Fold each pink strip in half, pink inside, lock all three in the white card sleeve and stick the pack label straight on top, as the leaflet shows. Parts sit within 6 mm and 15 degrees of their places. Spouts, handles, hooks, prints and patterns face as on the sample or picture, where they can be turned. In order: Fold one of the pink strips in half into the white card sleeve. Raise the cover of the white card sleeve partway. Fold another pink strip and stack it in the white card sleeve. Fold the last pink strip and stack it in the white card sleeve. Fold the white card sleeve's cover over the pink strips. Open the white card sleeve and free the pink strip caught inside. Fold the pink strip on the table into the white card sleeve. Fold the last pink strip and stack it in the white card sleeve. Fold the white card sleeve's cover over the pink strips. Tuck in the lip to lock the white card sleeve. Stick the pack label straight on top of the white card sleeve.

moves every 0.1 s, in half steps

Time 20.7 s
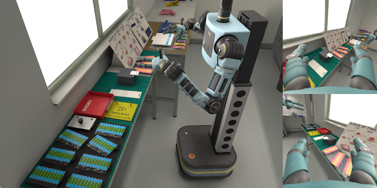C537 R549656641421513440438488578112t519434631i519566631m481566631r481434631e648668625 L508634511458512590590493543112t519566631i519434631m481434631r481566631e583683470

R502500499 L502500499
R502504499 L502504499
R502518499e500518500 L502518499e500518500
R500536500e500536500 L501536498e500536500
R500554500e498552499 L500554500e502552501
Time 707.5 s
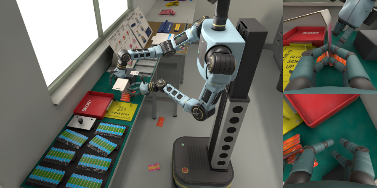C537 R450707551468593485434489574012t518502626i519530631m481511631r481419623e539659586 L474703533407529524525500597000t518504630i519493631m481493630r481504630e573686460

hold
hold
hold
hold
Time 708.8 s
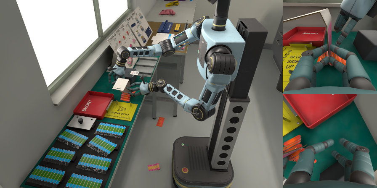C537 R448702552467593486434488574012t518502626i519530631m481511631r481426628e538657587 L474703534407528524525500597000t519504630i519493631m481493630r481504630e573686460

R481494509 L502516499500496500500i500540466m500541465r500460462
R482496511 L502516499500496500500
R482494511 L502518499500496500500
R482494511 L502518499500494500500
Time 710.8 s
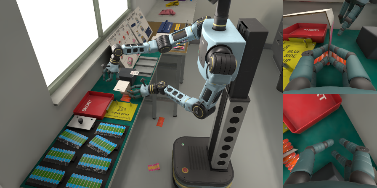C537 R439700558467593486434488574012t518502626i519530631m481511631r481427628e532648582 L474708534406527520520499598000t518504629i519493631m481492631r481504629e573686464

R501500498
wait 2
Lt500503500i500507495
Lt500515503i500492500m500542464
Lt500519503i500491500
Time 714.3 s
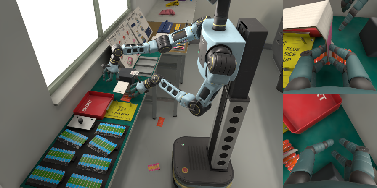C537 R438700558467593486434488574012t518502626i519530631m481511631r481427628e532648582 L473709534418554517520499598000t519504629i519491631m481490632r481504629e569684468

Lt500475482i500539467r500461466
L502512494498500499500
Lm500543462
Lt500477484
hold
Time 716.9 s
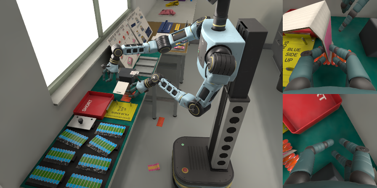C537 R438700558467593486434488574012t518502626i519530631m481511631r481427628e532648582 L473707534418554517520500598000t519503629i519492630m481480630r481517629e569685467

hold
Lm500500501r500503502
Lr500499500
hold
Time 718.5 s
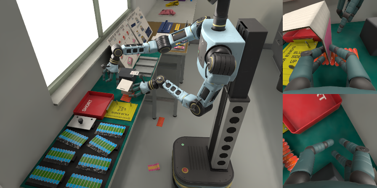C537 R438700558467593486434488574012t518502626i519530631m481511631r481427628e532648582 L475707535408537510516514598000t519503629i519492630m481479632r481522631e571685468

L510502503492500519500
L506500502494500513500
L504500499
hold
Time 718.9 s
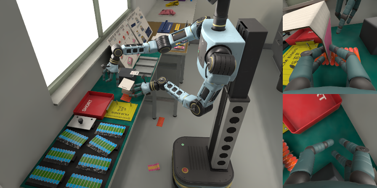C537 R438700558467593486434488574012t518502626i519530631m481511631r481427628e532648582 L476707535405531509515519597000t519503629i519492630m481479632r481522631e572685468

hold
hold
hold
L502500499499500502500
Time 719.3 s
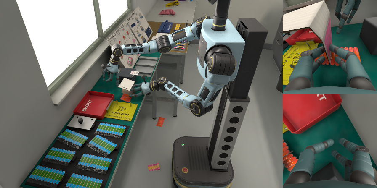C537 R438700558467593486434488574012t518502626i519530631m481511631r481427628e532648582 L476708535405531509515519597000t519503629i519492630m481479632r481522631e572685468

L502502499
L502502499501500504500
L502502499
L502502499503500505500
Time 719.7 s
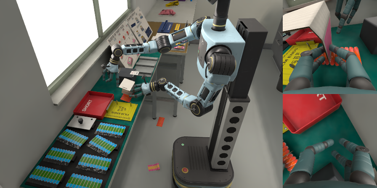C537 R438700558467593486434488574012t518502626i519530631m481511631r481427628e532648582 L476708535405529509515519597000t519503629i519492630m481479632r481522631e572685467

L504502499503500505500
L504502499
L504502499501500504500
L502502499
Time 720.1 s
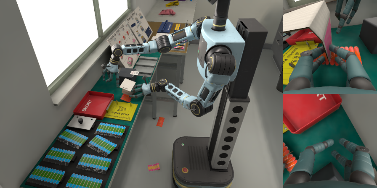C537 R438700558467593486434488574012t518502626i519530631m481511631r481427628e532648582 L476709535404527509514518597000t519503629i519492630m481479632r481522631e572685467

hold
hold
hold
Lm500501499r500490500
hold
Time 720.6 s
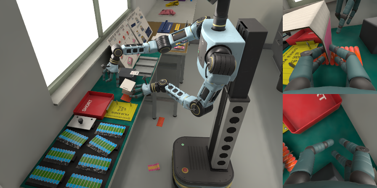C537 R438700558467593486434488574012t518502626i519530631m481511631r481427628e532648582 L476709535404526509514518597000t519503629i519492630m481479632r481520631e572685467

hold
hold
hold
hold
hold
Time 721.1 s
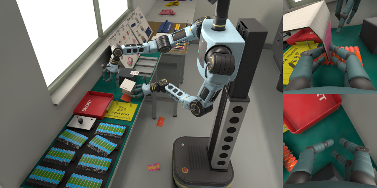C537 R438700558467593486434488574012t518502626i519530631m481511631r481427628e532648582 L476709535404526509514518597000t519503629i519492630m481480631r481512631e572685467

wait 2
L502500499
L502502499501500502500
hold
L502502499
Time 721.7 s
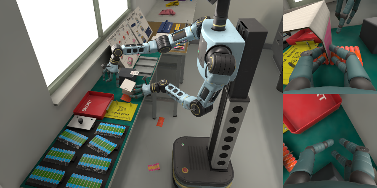C537 R438700558467593486434488574012t518502626i519530631m481511631r481427628e532648582 L476709535404525509514518597000t519503629i519492630m481480631r481512631e571685467

L502502499
L502504499501500502500
hold
hold
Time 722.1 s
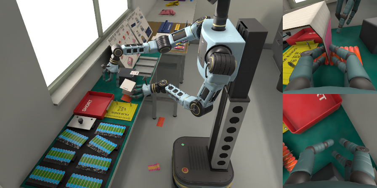C537 R438700558467593486434488574012t518502626i519530631m481511631r481427628e532648582 L476709535403524509514518598000t519503629i519492630m481480631r481511631e571685467

hold
hold
hold
hold
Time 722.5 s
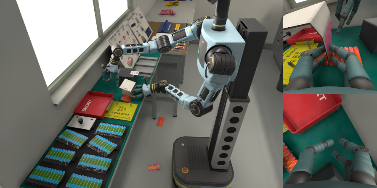C537 R438700558467593486434488574012t518502626i519530631m481511631r481427628e532648582 L476709535403524509514517598000t519503629i519492630m481480631r481511631e571685467

hold
hold
hold
hold
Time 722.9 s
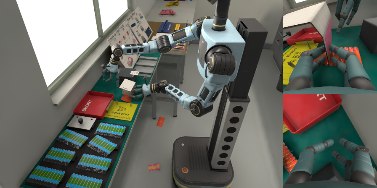C537 R438700558467593486434488574012t518502626i519530631m481511631r481427628e532648582 L476709535403524509514517598000t519503629i519492630m481480631r481511631e571685467

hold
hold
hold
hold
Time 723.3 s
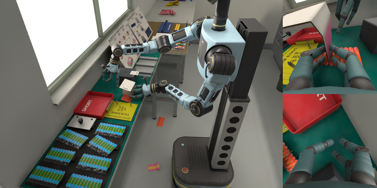C537 R438700558467593486434488574012t518502626i519530631m481511631r481427628e532648582 L476709535403524509514517598000t519503629i519492630m481480631r481511631e571685467

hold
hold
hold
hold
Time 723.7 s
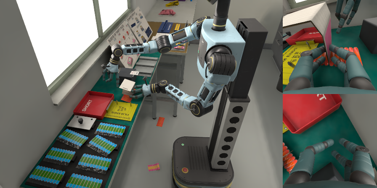C537 R438700558467593486434488574012t518502626i519530631m481511631r481427628e532648582 L476709535403524509514517598000t519503629i519492630m481480631r481511631e571685467

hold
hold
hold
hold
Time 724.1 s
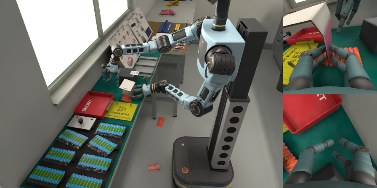C537 R438700558467593486434488574012t518502626i519530631m481511631r481427628e532648582 L476709535403524509514517598000t519503629i519492630m481480631r481511631e571685467

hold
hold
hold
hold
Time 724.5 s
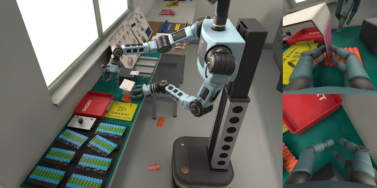C537 R438700558467593486434488574012t518502626i519530631m481511631r481427628e532648582 L476709535403524509514517598000t519503629i519492630m481480631r481511631e571685467

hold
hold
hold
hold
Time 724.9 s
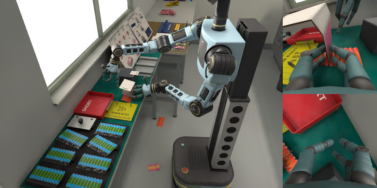C537 R438700558467593486434488574012t518502626i519530631m481511631r481427628e532648582 L476709535403524509514517598000t519503629i519492630m481480631r481511631e571685467

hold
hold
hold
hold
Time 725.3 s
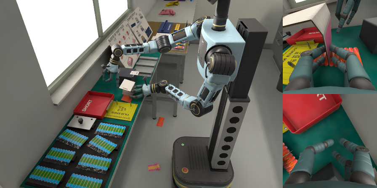C537 R438700558467593486434488574012t518502626i519530631m481511631r481427628e532648582 L476709535403524509514517598000t519503629i519492630m481480631r481511631e571685467

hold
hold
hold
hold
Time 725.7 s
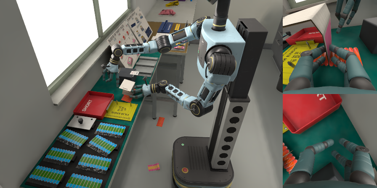C537 R438700558467593486434488574012t518502626i519530631m481511631r481427628e532648582 L476709535403524509514517598000t519503629i519492630m481480631r481511631e571685467

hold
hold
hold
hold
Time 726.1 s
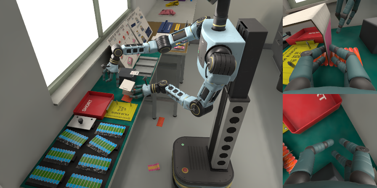C537 R438700558467593486434488574012t518502626i519530631m481511631r481427628e532648582 L476709535403524509514517598000t519503629i519492630m481480631r481511631e571685467

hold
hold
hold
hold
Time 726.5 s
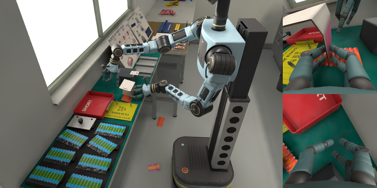C537 R438700558467593486434488574012t518502626i519530631m481511631r481427628e532648582 L476709535403524509514517598000t519503629i519492630m481480631r481511631e571685467

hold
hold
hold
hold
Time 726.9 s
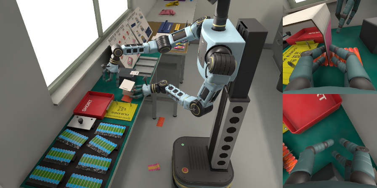C537 R438700558467593486434488574012t518502626i519530631m481511631r481427628e532648582 L476709535403524509514517598000t519503629i519492630m481480631r481511631e571685467

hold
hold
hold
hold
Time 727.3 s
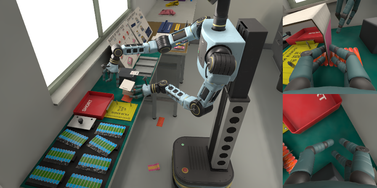C537 R438700558467593486434488574012t518502626i519530631m481511631r481427628e532648582 L476709535403524509514517598000t519503629i519492630m481480631r481511631e571685467

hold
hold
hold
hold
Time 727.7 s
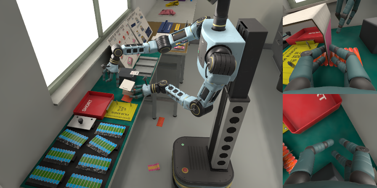C537 R438700558467593486434488574012t518502626i519530631m481511631r481427628e532648582 L476709535403524509514517598000t519503629i519492630m481480631r481511631e571685467

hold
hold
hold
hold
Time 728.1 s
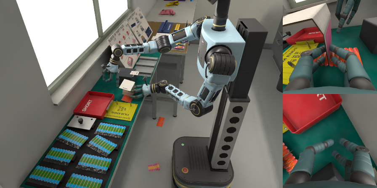C537 R438700558467593486434488574012t518502626i519530631m481511631r481427628e532648582 L476709535403524509514517598000t519503629i519492630m481480631r481511631e571685467

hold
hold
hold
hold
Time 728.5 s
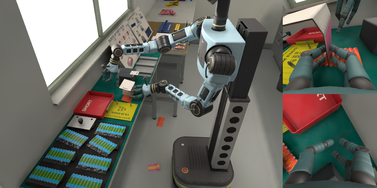C537 R438700558467593486434488574012t518502626i519530631m481511631r481427628e532648582 L476709535403524509514517598000t519503629i519492630m481480631r481511631e571685467

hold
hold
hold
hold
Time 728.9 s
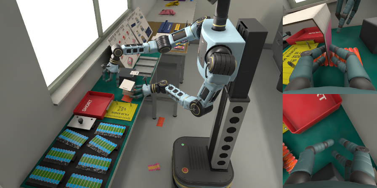C537 R438700558467593486434488574012t518502626i519530631m481511631r481427628e532648582 L476710535403524509514517598000t519503629i519492630m481480631r481511631e571685467

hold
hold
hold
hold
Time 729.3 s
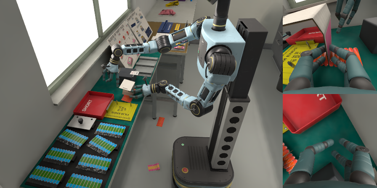C537 R438700558467593486434488574012t518502626i519530631m481511631r481427628e532648582 L476709535403524509514517598000t519503629i519492630m481480631r481511631e571685467

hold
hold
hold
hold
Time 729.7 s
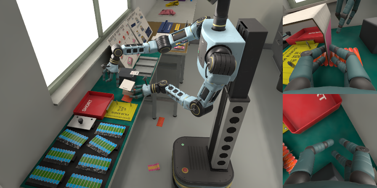C537 R438700558467593486434488574012t518502626i519530631m481511631r481427628e532648582 L476710535403524509514517598000t519503629i519492630m481480631r481511631e571685467

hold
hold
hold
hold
